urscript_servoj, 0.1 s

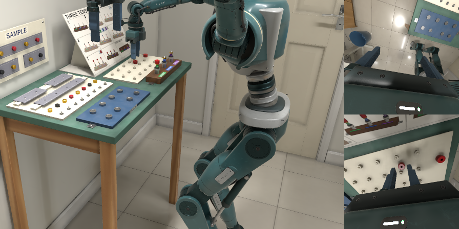R joints 97 34 -110 77 -80 76 -139, 549 -214 909, 0 0 -100, -2 -100 0, 30. L joints 10 130 1 94 130 -98 4, 333 464 1205, 0 0 -100, 0 -100 0, 110. Torso joints 386. Base. Camera -126 1332 1466, 26 -85 -45, -95 -32 5
servoj([1.6937, 0.6007, -1.9184, 1.3463, -1.4037, 1.3275, -2.4174]) # right
rq_move(185) # right
servoj([0.1666, 2.2641, 0.0151, 1.6376, 2.2735, -1.7050, 0.0633]) # left
rq_move(0) # left
set_torso([0.386])
set_base([0.000, 0.000, 0.0000])

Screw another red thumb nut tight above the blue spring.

servoj([1.6809, 0.5983, -1.9215, 1.3422, -1.4104, 1.3152, -2.4157]) # right
servoj([0.1655, 2.2644, 0.0158, 1.6370, 2.2738, -1.7049, 0.0633]) # left
set_base([0.000, 0.000, -0.0001])
